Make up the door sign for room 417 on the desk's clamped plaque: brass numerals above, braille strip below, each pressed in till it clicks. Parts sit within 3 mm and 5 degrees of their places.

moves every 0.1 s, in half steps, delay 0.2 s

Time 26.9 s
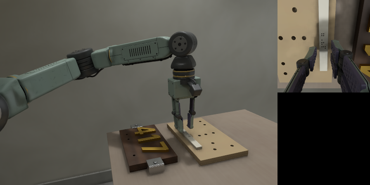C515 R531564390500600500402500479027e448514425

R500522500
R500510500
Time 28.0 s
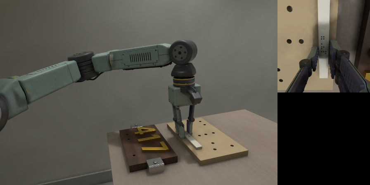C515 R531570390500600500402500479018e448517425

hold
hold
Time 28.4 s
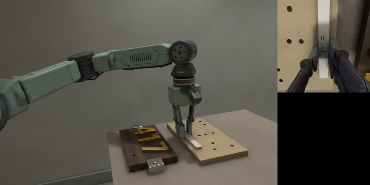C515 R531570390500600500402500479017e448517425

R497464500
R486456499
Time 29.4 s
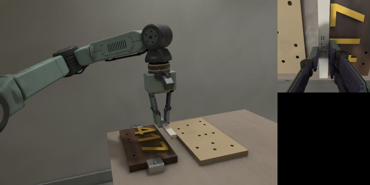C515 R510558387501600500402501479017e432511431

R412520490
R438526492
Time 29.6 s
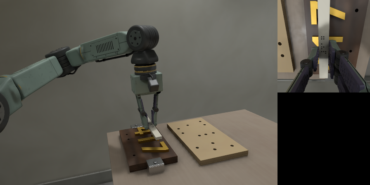C515 R498559386501600500402501479017e420512434

R461528495
R484518498
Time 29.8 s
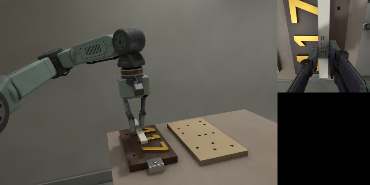C515 R489561385501600500402501479017e414514435

hold
R500500500
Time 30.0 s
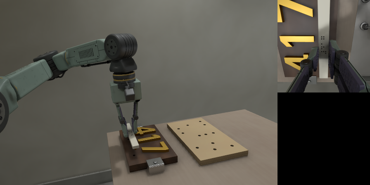C515 R486564384500600500402500479017e413515435

hold
hold
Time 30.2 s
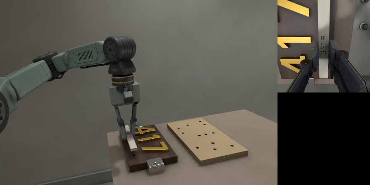C515 R486564384500600500402500479017e413515435

R500506500
R500512500
R500516500
R499518502
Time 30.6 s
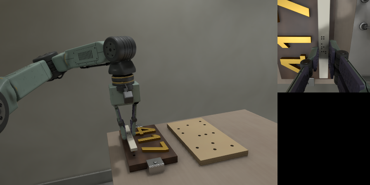C515 R486565384500600500402500479017e413515435

R499520502
R500522500
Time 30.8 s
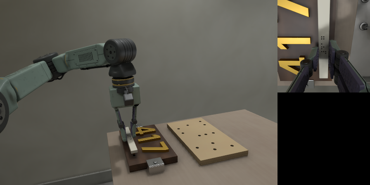C515 R486566384500600500402500479017e413516435

R500528500
R500534500
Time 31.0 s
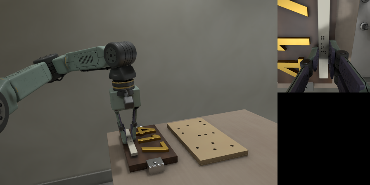C515 R486569385500600500402500479017e412517436

R500536500
R500534500
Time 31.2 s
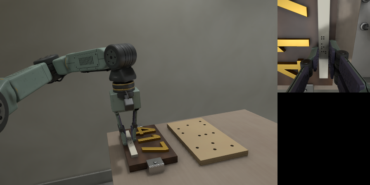C515 R486569385500600500402500479017e412518436

R500518500
R500500500
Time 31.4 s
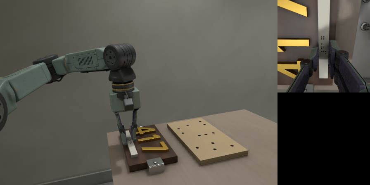C515 R486569384501600500402501479017e412518436

R500498500
R500496500
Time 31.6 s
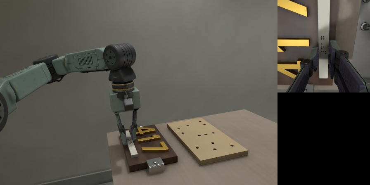C515 R486569384501600500402501479017e412518436

hold
hold
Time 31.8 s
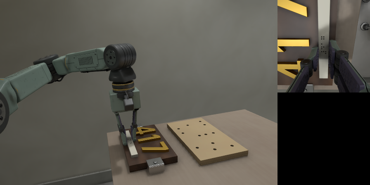C515 R486569384500600500402500479017e412517436

R500496500500500500513
hold
hold
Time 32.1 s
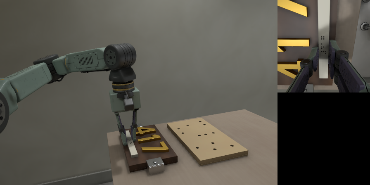C515 R486569384500600500402500479017e412517436

hold
hold
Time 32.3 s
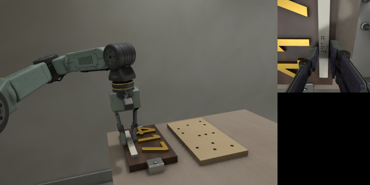C515 R486569385501600500402501479028e412517436

hold
R500492500
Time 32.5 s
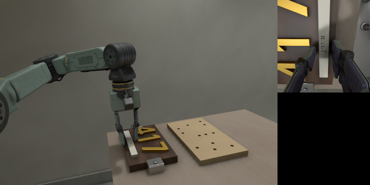C515 R486569385500600500402500479030e412517436

R500476500
R498460499502500497500
R496446499506500489500
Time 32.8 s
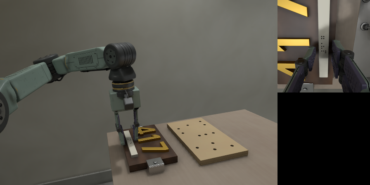C515 R486567385500600500402500479030e412516436

R492440497509500482500
R491438495512500474500
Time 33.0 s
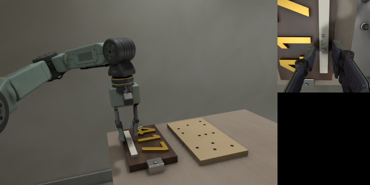C515 R486563384502600501402502479030e411513435

R491440495513500470500
R488440496512500471500
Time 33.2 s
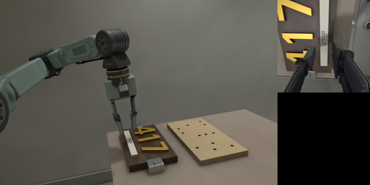C515 R485558384508600504403508479030e409511435

R488446496510500477500
R491454495507500485500
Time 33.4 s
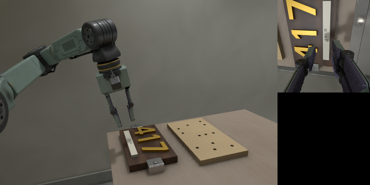C515 R484551384519598509404520480030e404509434

R495472496503500492500
hold
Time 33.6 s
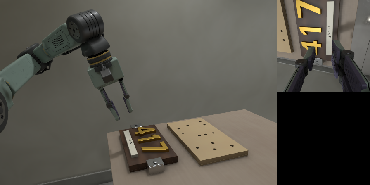C515 R483545383528595513407530481030e400507434

R500498500
hold
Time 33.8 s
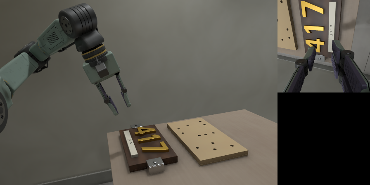C515 R482541383531594514408533481030e399506433

hold
hold
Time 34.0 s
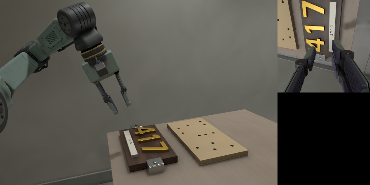C515 R482541383531594514408533481030e399506433

hold
hold
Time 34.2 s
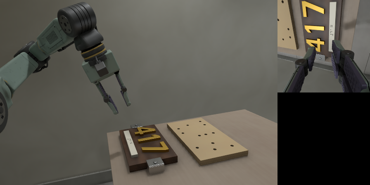C515 R482541383531594514408533481030e399506433

hold
hold
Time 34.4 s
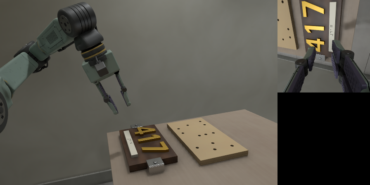C515 R482541383531594514408533481030e399506433

hold
hold
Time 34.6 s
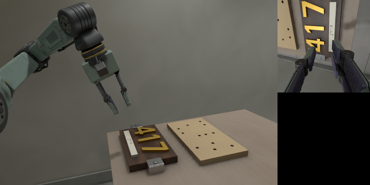C515 R482541383531594514408533481030e399506433

hold
hold
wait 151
done
